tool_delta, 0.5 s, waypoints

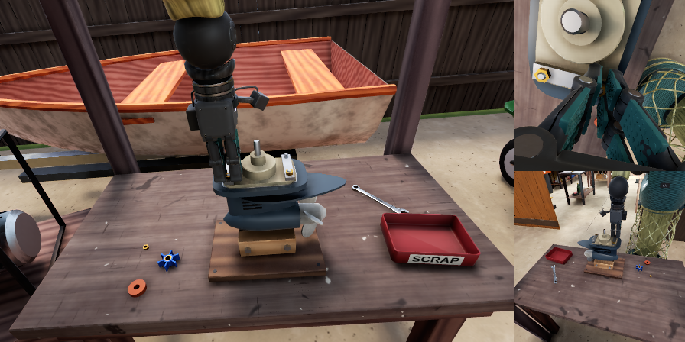R -77 298 443, 1 100 0, 0 0 -100, 8. Base. Camera 553, -4 56 83, 100 7 0

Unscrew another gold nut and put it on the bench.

R500500500500499373492 B500500500
